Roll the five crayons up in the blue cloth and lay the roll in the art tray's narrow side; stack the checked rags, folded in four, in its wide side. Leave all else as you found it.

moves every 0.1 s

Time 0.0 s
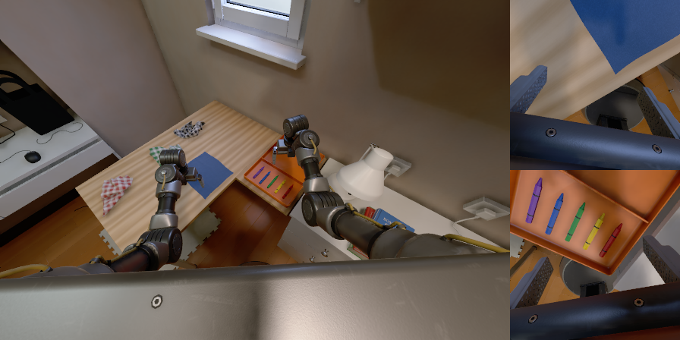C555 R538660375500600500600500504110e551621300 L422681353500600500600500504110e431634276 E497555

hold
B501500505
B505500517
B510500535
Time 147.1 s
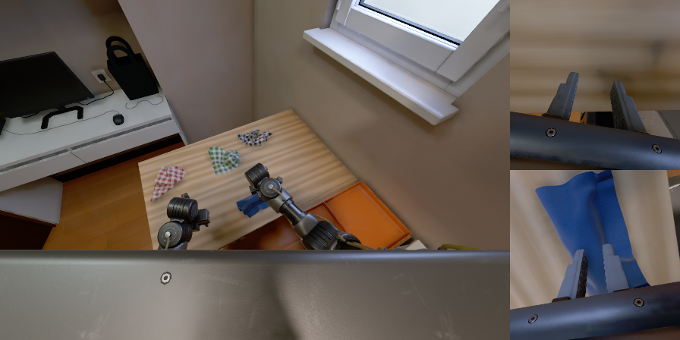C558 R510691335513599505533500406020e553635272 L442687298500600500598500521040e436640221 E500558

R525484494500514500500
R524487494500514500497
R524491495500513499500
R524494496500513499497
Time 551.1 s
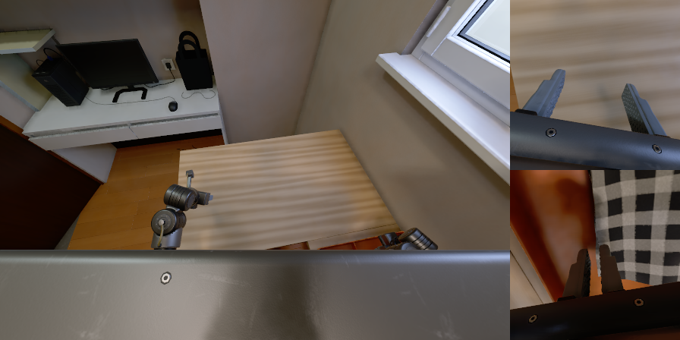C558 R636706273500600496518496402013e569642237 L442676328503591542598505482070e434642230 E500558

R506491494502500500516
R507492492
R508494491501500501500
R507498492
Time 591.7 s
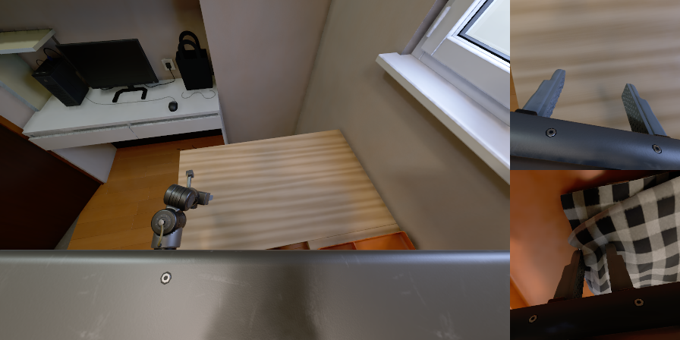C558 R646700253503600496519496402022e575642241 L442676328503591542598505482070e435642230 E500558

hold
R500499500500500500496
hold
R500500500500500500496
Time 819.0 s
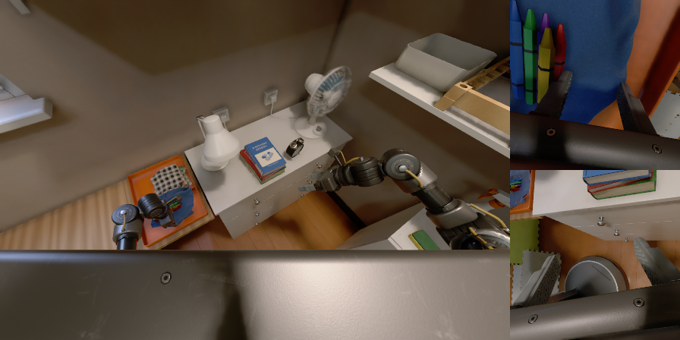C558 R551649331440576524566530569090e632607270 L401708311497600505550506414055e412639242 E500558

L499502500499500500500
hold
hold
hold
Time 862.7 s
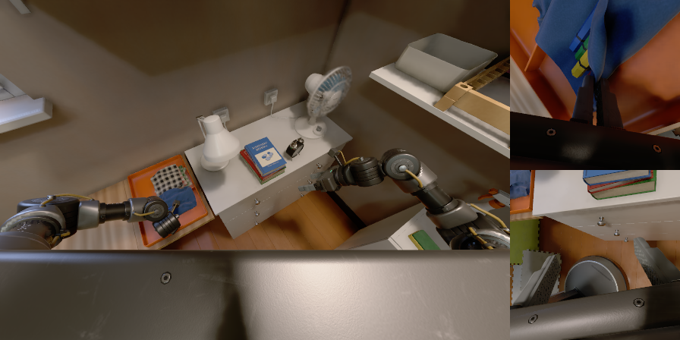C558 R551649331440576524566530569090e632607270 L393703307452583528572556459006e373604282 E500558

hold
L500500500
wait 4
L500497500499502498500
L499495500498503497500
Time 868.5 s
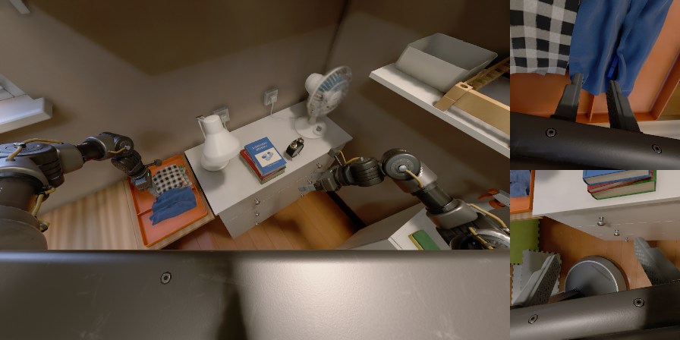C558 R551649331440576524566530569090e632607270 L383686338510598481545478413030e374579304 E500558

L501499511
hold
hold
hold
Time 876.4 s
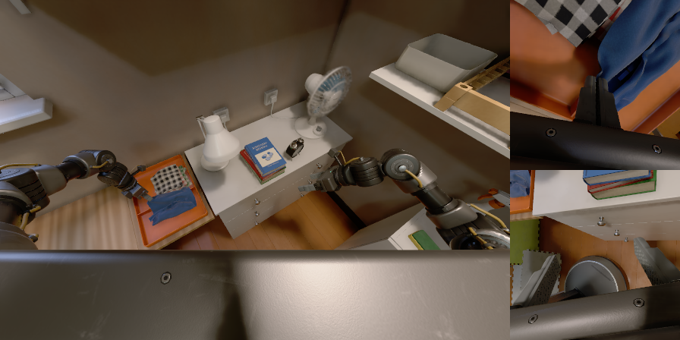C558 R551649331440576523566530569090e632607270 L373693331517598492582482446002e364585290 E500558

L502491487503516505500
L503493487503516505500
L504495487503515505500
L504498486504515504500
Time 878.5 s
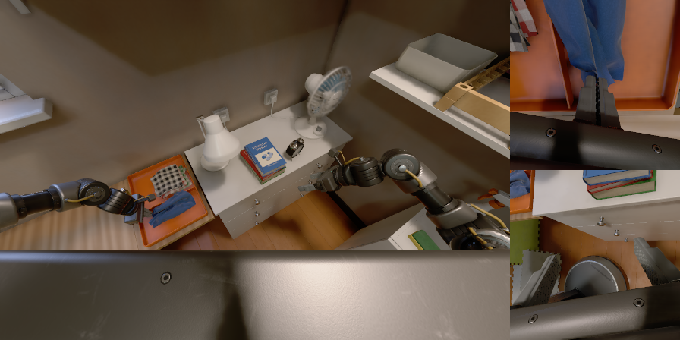C558 R551649331440576523566530569090e632607270 L379692312499600510522510403002e351578271 E500558

L504508491506511501500
L505509490506511501500
L505509491505510500500
L504509492504509500500
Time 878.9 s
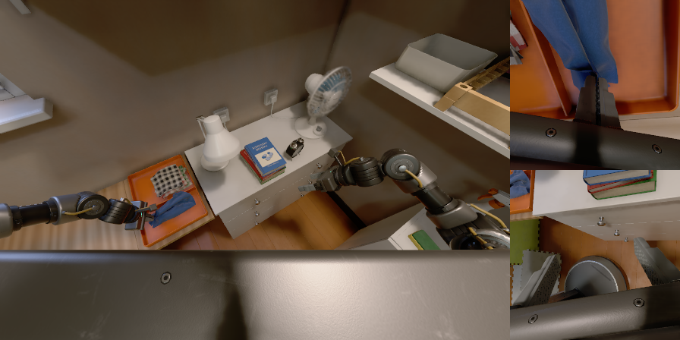C558 R551649331440576524566530569090e632607270 L381695308500598518506518402002e350579267 E500558

L503510493504508500500
L503511494504508500500
L503511495504507500500
L502508496504506500500
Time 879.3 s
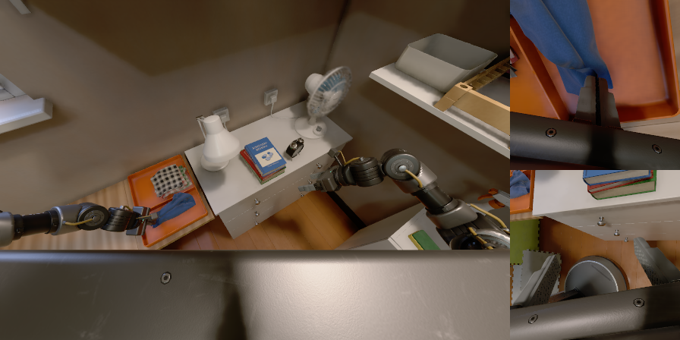C558 R551649331440576523566530569090e632607270 L383700306503597523495523403002e350581265 E500558

L501506497503505500500
hold
hold
hold
hold
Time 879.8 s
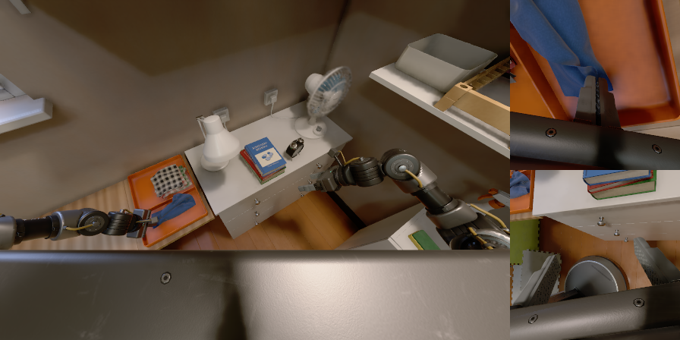C558 R551649331440576524566530569090e632607270 L383701305504597525491526404002e351582264 E500558

L501502499502501500500
L501504498504502500510
L501503498503502500508
hold
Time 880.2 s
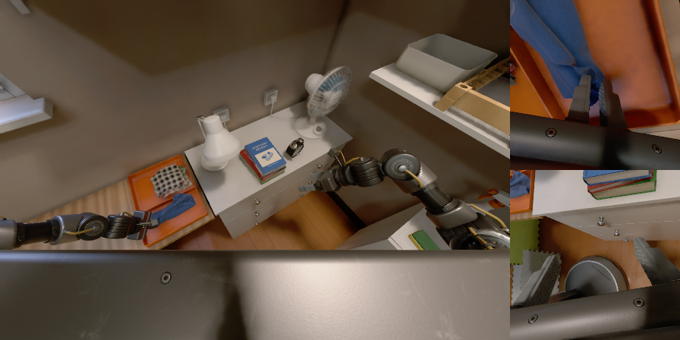C558 R551649331440576524566530569090e632607270 L383702304504596529489529405010e351583263 E500558

hold
L500500500500500500510
hold
hold
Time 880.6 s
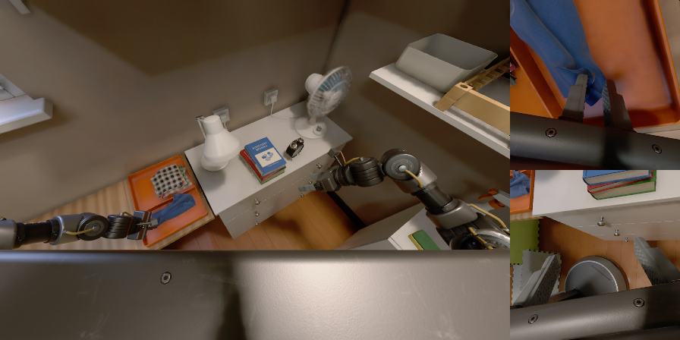C558 R551649331440576523566530569090e632607270 L383702304504596529489529405020e351583263 E500558

hold
L500499500500500500503
L499493499499499500500
L498485498498498499503
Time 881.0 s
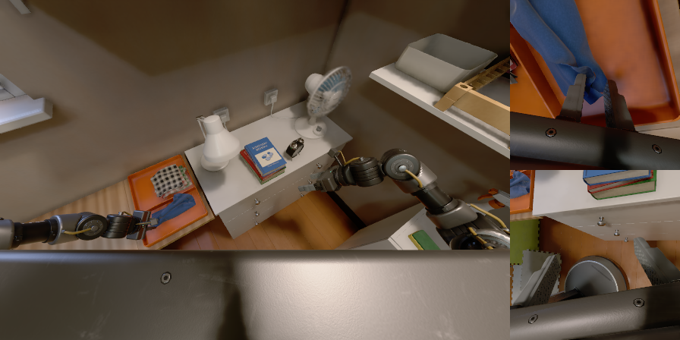C558 R551649331440576524566530569090e632607270 L383701304504596528489528405026e350582263 E500558

L498479496498497498500
L498478497497495498500
L499483499496493497500
L500488502494490496500
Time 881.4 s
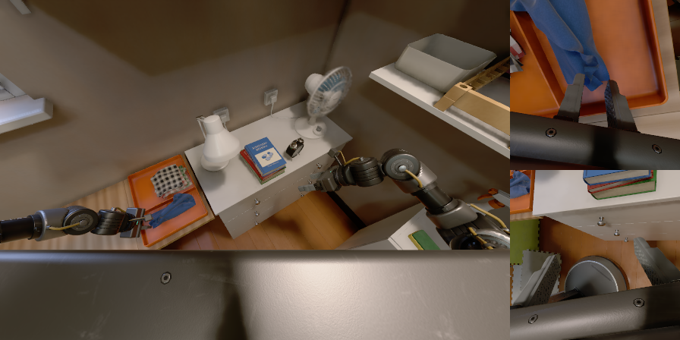C558 R551649331440576524566530569090e632607270 L382693303506597524498524403026e347576261 E500558

L502491506493487496500
L503492509493485496504
L503493512493485496500
L504493513492484495505
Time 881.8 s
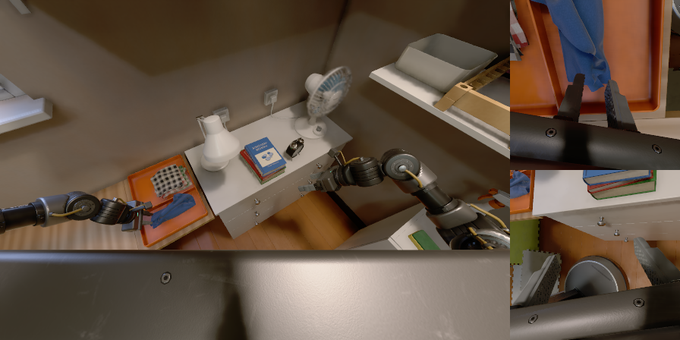C558 R551649331440576524566530569090e632607270 L383690307507599516519514403031e348575264 E500558

L504494514492484495500
L504495515492484495500
L504497515492484495500
L504498515492484495500
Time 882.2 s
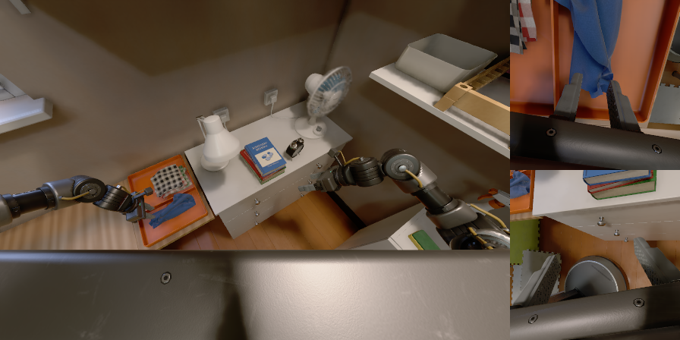C558 R551649331440576524566530569090e632607270 L385688313512599507542501409031e350577270 E500558

L505500514491484495500e510505522
L505501514489485496500
L506501515489485496500
L506502517488485495500
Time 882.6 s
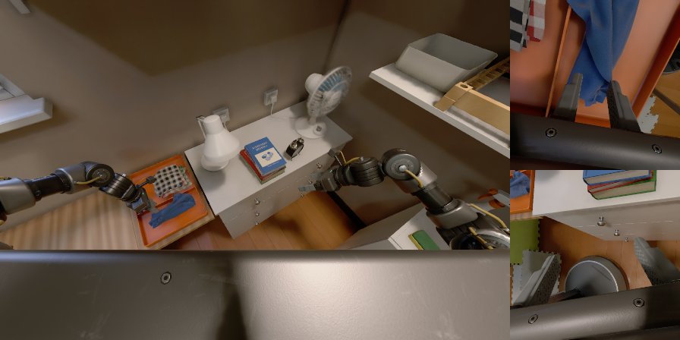C558 R551649331440576524566530569090e632607270 L387688319518598495560485421031e355579279 E500558

L506503517488484495500
L506503517489485496503
L506503514490486496500
L505502512490487496500
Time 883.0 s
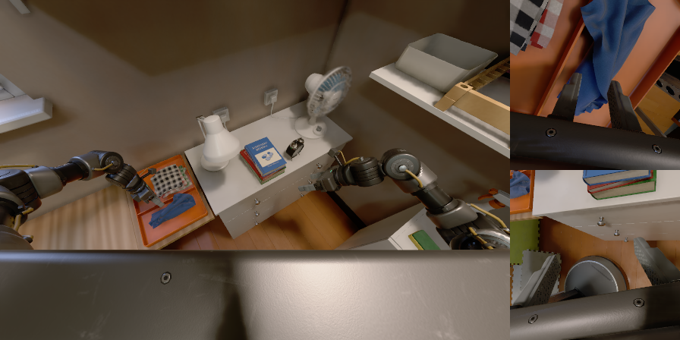C558 R551649331440576524566530569090e632607270 L390689325527595485573470439034e362583288 E500558

L504501509491488496500
L504501507493490497500
L502501503496494499500
hold
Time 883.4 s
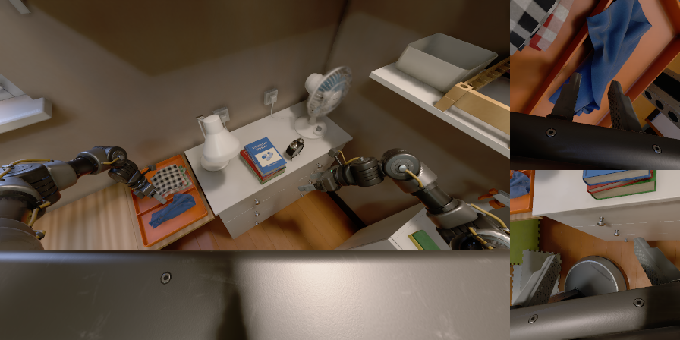C558 R551649331440576524566530569090e632607270 L391690328532593480579462451034e368586294 E500558

L500499499500500500500
hold
hold
L501505499499499498500
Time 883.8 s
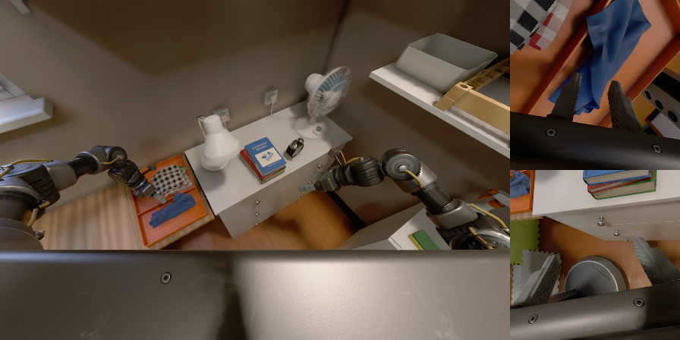C558 R551649331440576524566530569090e632607270 L391690328532593480579462451034e368586294 E500558

L502510498498498496497
L503514497497498495500
L503515497497498495500
L504515496497498496500
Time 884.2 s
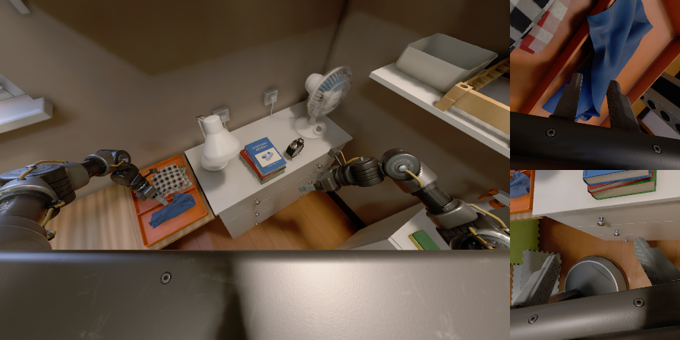C558 R551649331440576524566530569090e633607270 L392695326539589478577455455031e373590296 E500558

L505513496498498497500
L507512495499499497500
L506510495499499498500
L506508497499500498500
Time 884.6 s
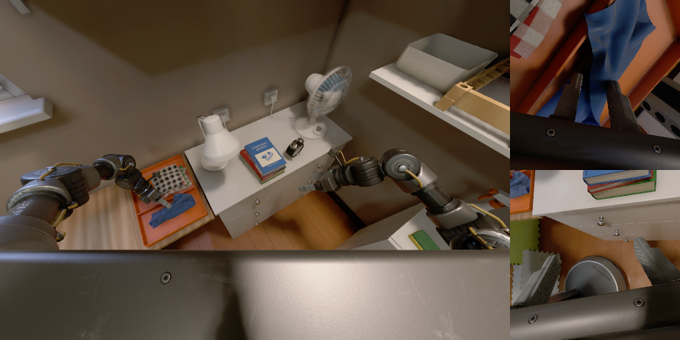C558 R551649331440576524566530569090e632607270 L394699325543587477576451457031e378595298 E500558

L504505498499500499500
L503503499
hold
hold
L499500500500500500496
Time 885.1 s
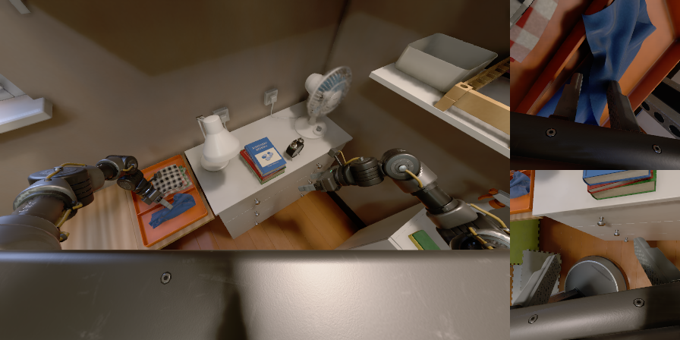C558 R551649331440576524566530569090e632607270 L395701324543587476576450458031e380596299 E500558

hold
L500500500500500500496
hold
hold
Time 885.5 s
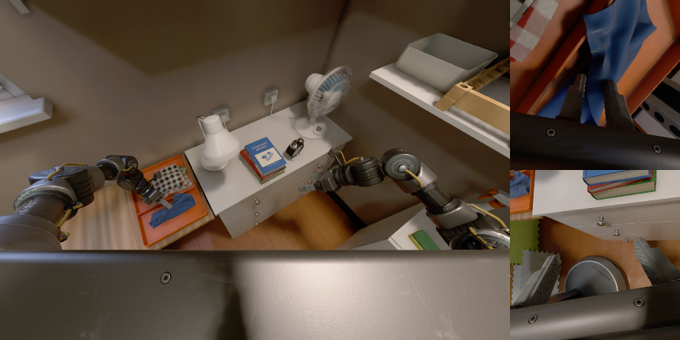C558 R551649331440576523566530569090e632607270 L395701324544587476576450458024e380596299 E500558

hold
L500500500500500500496
hold
L500500500500500500496
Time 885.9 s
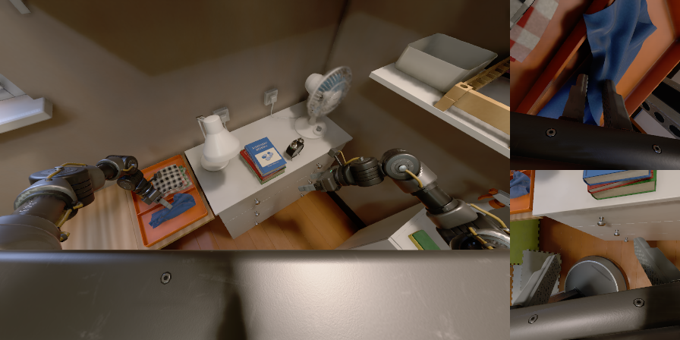C558 R551649331440576524566530569090e632607270 L395701324544587476576450458016e380596299 E500558

hold
hold
hold
L500500500500500500496
hold
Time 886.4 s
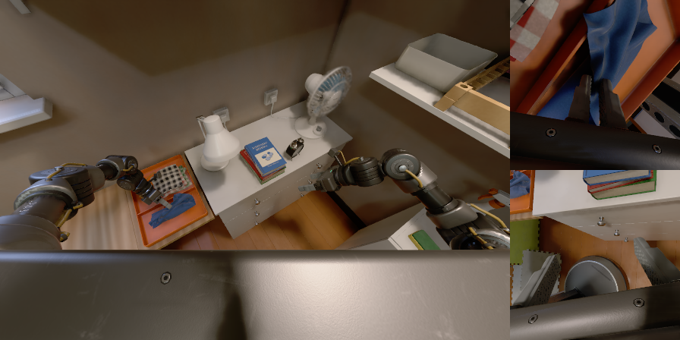C558 R551649331440576524566530569090e632607270 L395701324543587476576450458012e380596299 E500558

L500499500500500500497
hold
L500500500500500500503
hold
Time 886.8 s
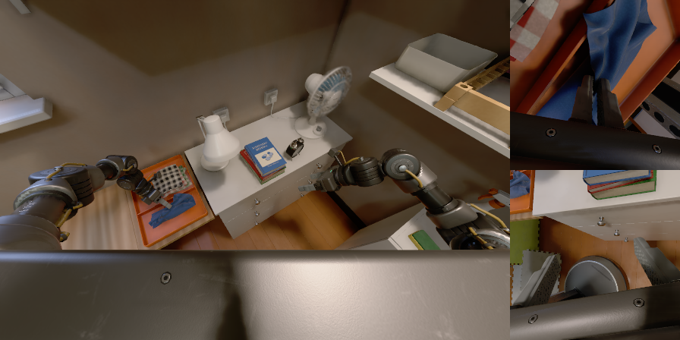C558 R551649331440576524566530569090e632607270 L395701324544587476576450458010e380596299 E500558

L500500500500500500497
L500500500500500500497
hold
hold
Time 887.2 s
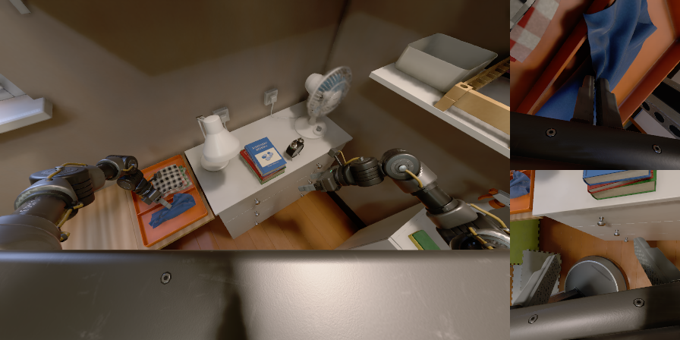C558 R551649331440576524566530569090e632607270 L395701324543587476576450458005e380596299 E500558

hold
L500499500500500500497
hold
L500500500
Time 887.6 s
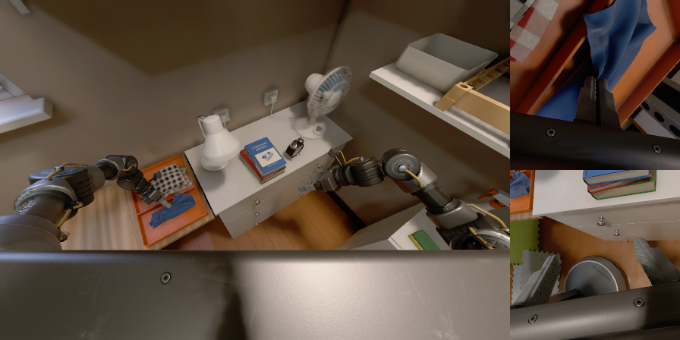C558 R551649331440576524566530569090e632607270 L395701324543587476576450458002e380596299 E500558

hold
hold
L500500500500500500506
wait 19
L500499499
L501497499501501501500
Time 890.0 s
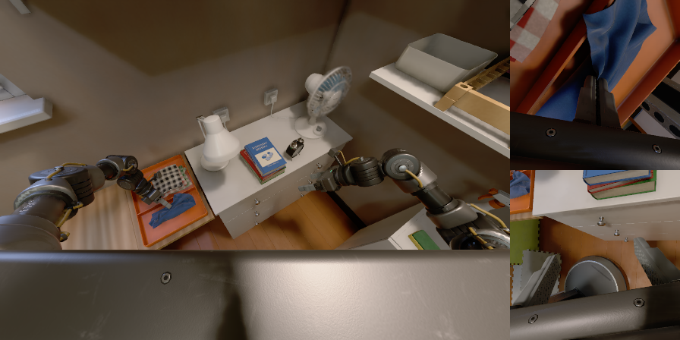C558 R551649331440576524566530569090e632607270 L395701324543587476576450458002e380596299 E500558

L500494499503503504500
L501490499505505506500
L501487498505506507500
L502487497505506507500
